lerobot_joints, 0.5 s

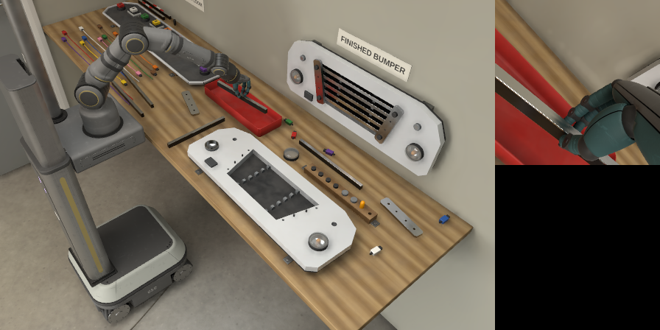R joints 38 35 14 91 23 23 -48, 569 -190 111, 1 0 -100, 100 1 1, 7, tips 13 28 104, 21 47 106, 6 48 105. Torso joints 571. Base. Camera -324 -1352 1162, 44 56 -70, 78 -62 0
{"j1.pos": 37.9, "j2.pos": 35.4, "j3.pos": 14.3, "j4.pos": 90.5, "j5.pos": 23.4, "j6.pos": 23.2, "j7.pos": -47.8, "grip.pos": 9, "thumb_x.pos": 12.6, "thumb_y.pos": 27.9, "thumb_z.pos": 104.3, "index_x.pos": 20.6, "index_y.pos": 46.8, "index_z.pos": 105.8, "middle_x.pos": 5.8, "middle_y.pos": 48.3, "middle_z.pos": 105.0, "t1.pos": 571.4, "forward.pos": 0.0, "left.pos": 0.0, "turn_left.pos": 0.0}

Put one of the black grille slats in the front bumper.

{"j1.pos": 62.7, "j2.pos": 39.4, "j3.pos": 19.9, "j4.pos": 85.1, "j5.pos": 27.2, "j6.pos": 35.5, "j7.pos": -69.4, "grip.pos": 0, "thumb_x.pos": 15.0, "thumb_y.pos": 41.9, "thumb_z.pos": 99.4, "index_x.pos": 18.1, "index_y.pos": 37.5, "index_z.pos": 102.2, "middle_x.pos": 4.6, "middle_y.pos": 43.2, "middle_z.pos": 102.7, "t1.pos": 571.4, "forward.pos": -0.1, "left.pos": 0.0, "turn_left.pos": 0.0}
